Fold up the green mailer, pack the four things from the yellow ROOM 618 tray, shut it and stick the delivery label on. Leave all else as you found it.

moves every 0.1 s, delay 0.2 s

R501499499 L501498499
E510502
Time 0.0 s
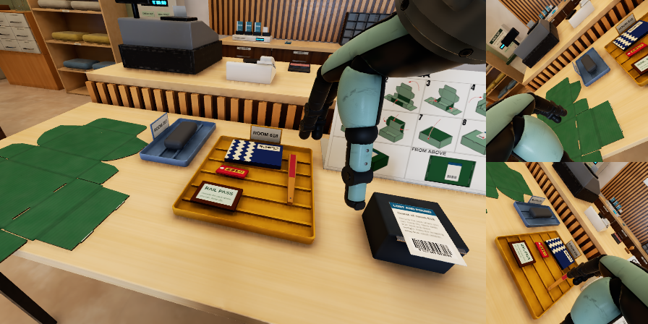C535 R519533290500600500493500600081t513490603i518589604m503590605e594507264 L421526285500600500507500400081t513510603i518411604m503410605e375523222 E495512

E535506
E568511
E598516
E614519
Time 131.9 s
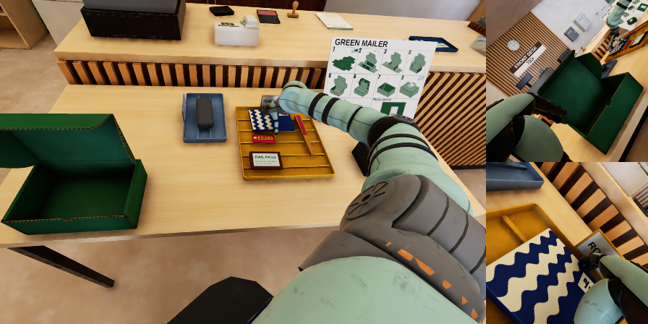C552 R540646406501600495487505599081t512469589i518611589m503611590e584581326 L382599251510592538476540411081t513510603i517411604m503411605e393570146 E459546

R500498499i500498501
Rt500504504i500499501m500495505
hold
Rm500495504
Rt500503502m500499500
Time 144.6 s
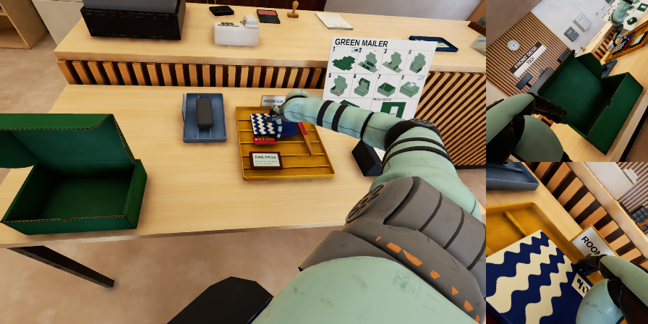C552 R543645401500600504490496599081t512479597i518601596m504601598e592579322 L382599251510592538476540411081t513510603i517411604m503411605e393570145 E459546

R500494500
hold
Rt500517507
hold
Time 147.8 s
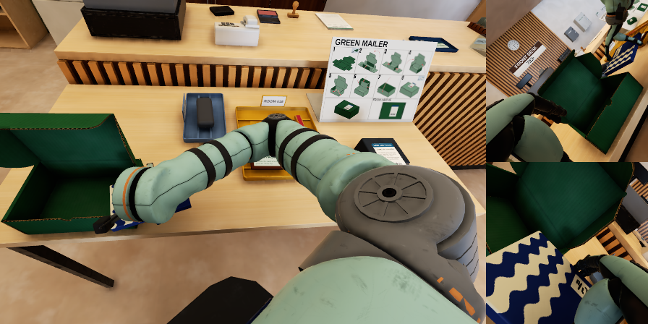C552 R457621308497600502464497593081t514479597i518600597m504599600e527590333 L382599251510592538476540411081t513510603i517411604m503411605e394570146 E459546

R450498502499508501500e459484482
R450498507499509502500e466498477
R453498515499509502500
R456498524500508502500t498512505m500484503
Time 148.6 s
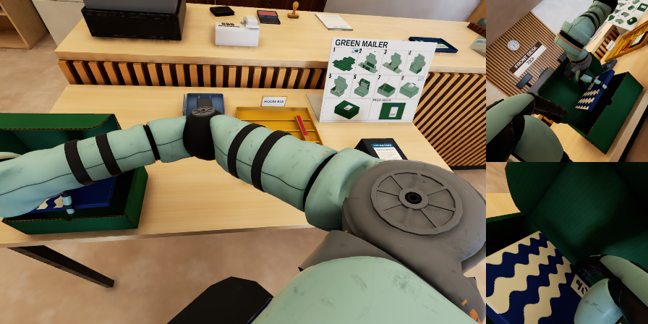C552 R416623315499600502487498599081t513479597i518600597m504599600e491577318 L382600251510592538476540411081t513510603i517411604m503411605e394570146 E459546

R500542505
R503542502
R503534501
R502523501
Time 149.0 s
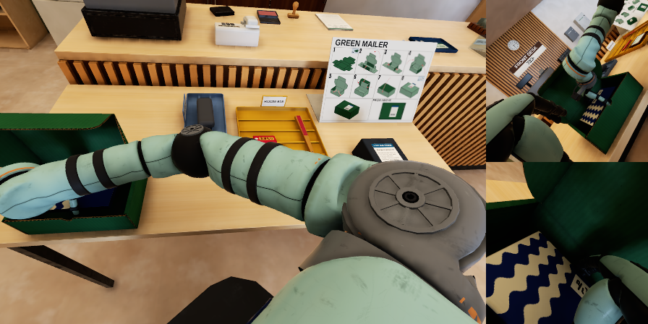C552 R412638319498600502489498599081t513479597i518600597m504599600e488582311 L383600251510592538476540411081t513510603i517411604m503411605e394570146 E459546

R502513501
hold
hold
hold
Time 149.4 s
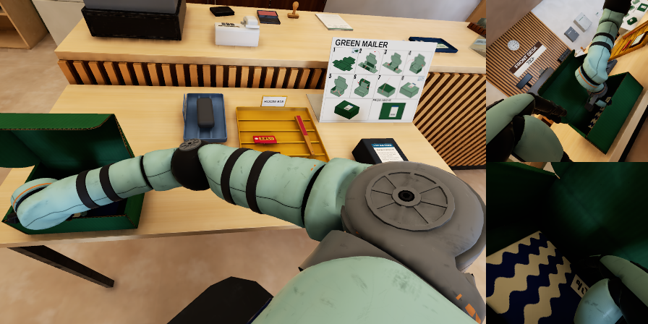C552 R412648320498600502489498599081t513479597i518600597m504599600e488587308 L382600251510592538476540411081t513510603i517411604m503411605e394570146 E459546

hold
R502498500
R503498501
hold
hold
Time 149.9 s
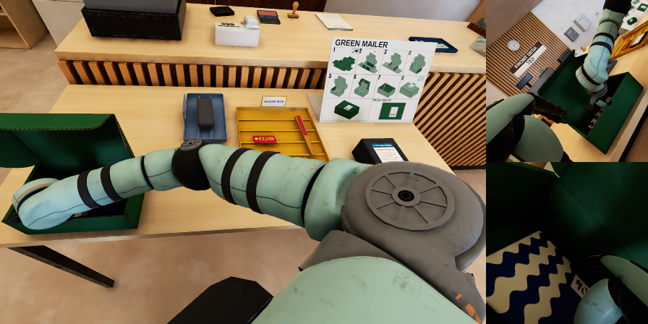C552 R412648320497600502489498599081t513479597i518600597m504599600e488587308 L382600251510592538476540411081t513510603i517411604m503411605e394570146 E459546

hold
Rt499506503i500492503m500492502
Rt501500500i500500501m500500501
Rt500499499i500501499m500501499
Rt498498499i500501499m500501499
Rt497497498i500501498m500501498
Rt498497498i500502498m500502498
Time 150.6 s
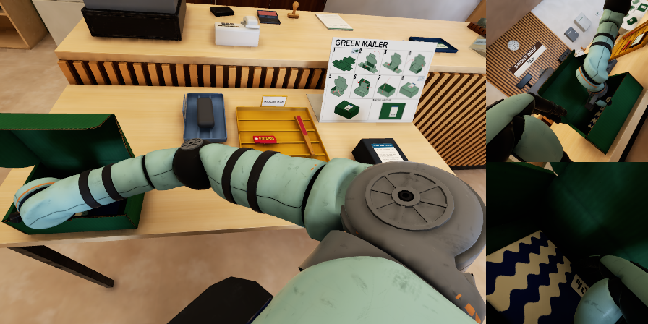C552 R412648320497600502489498599081t514478597i518602596m504601599e488587308 L382600251510592538476540411081t513510603i517411604m503411605e394570146 E459546

Rt500494495i500506496m500507494
Ri500505497
Ri500502499
Rt501500499
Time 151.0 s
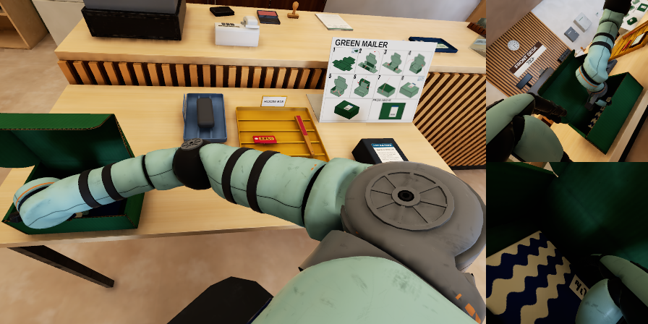C552 R412648320497600502489498599081t512472593i518606593m504605595e488587308 L382600251510592538476540411081t513510603i517411604m503411605e394570146 E459546

hold
Ri500500499
hold
Rm500502499
Ri500501500
R502486500e498493504
R502465499e499485511
R504451496t500505504i500496503m500495504e502482515
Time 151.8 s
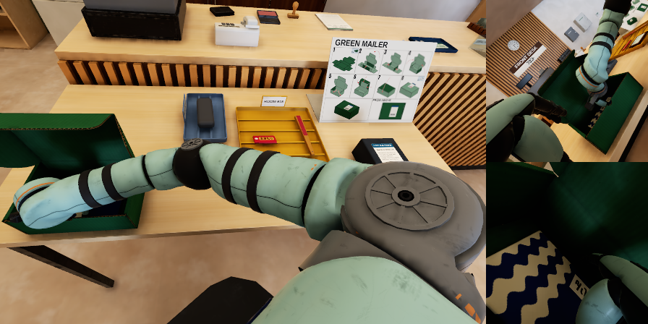C552 R412648320497600502489498599081t513471591i518607591m504608593e488587308 L382600251510592538476540411081t513510603i517411604m503411605e394570146 E459546

R509449491500499500500t500510507i500491507m500489508
R519457484500495499500t500510508i500489509m500488509
R530471475499490497500t500507505i500493505m500495503
R540483473499487497500t500505503i500494503m500496502
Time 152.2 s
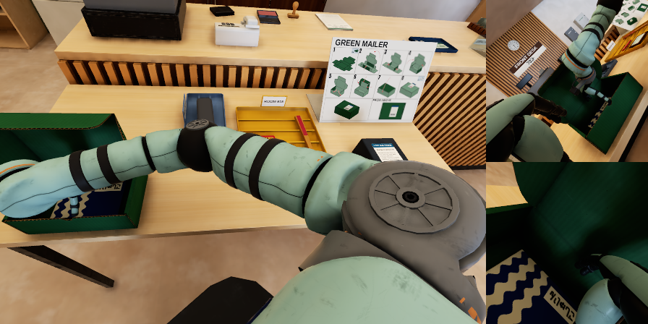C552 R414630318497600502489498599081t513475594i518604595m504604597e490580315 L382600251510592538476540411081t513510603i517411604m503411605e394570146 E459546

R546490477499486498500t500502501i499493503m500496501
R550493484499486498500t500494496i500499501m500498501
R553496491499486498500t500498499
R554497499499486498500t500505502i500497501m500499501
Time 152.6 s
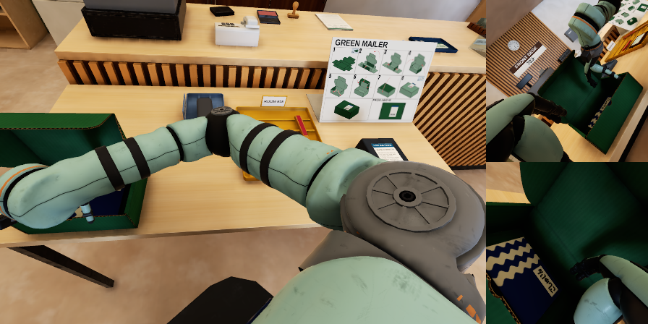C552 R429622308498600501471498596081t513484600i518594601m504596602e501581325 L382600251510592538476540411081t513510603i517411604m503411605e394570146 E459546

R553498506499486499500t500517505i499488503m500494501
R552498514500487499500t500501500i500501499m500501500
R549499522500489499500t500496499m500502500
R546499528500490499500
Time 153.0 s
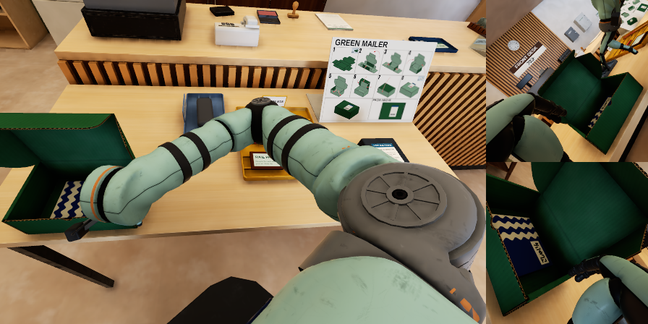C552 R452620307499600500451499587081t513487601i518589603m504593603e521582335 L382600251510592538476540411081t513510603i517411604m503411605e394570146 E459546

R543499532500491499500
R541500534500490499500
R539501536500486499500
R537501538500484499500
